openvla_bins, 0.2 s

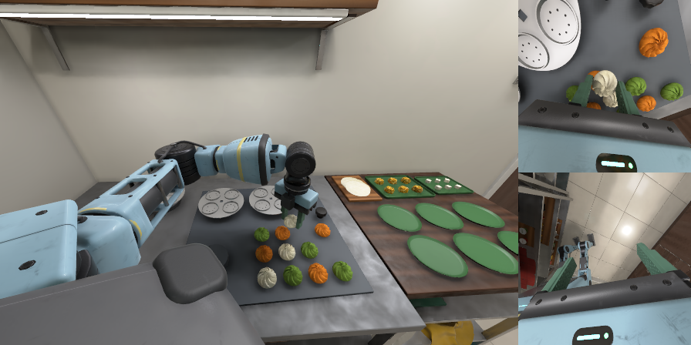R 399 268 -133, 0 85 52, 66 39 -64, 110. L 100 144 529, 0 85 53, 72 36 -59, 42. Base. Head 49 32. Camera 1312, 0 -85 -52

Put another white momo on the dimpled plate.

128 128 128 128 128 128 255 94 115 120 128 135 134 97 128 128 128 128 128
